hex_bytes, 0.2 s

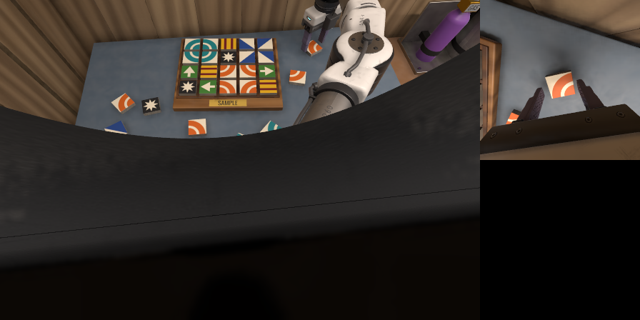R 243 549 669, 1 100 1, 83 -1 55, 64. Base. Head -6 66. Camera 579, 0 91 41, 100 0 0

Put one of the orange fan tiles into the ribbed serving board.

80980D8528008008006AB800800800800800
